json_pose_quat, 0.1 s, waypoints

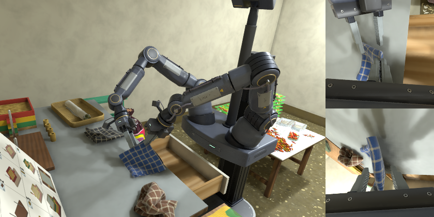R 561 -63 846, 0 78 -63, -66 -48 -58, 46. L 522 -15 879, 28 -42 -86, -95 -1 -31, 3. Base. Camera 997 675 1390, -57 -72 -39, -80 59 7
{"right": {"position": [0.561, -0.063, 0.846], "rotation": [0.402, -0.846, 0.316, 0.151], "gripper": 0.046}, "left": {"position": [0.522, -0.015, 0.879], "rotation": [0.042, 0.661, -0.703, 0.258], "gripper": 0.003}, "base": [0.000, 0.000, 0.000]}

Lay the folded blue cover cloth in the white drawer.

{"right": {"position": [0.562, -0.045, 0.831], "rotation": [0.409, -0.849, 0.296, 0.155]}, "left": {"position": [0.521, -0.015, 0.878], "gripper": 0.002}, "base": [-0.001, 0.000, 0.000]}
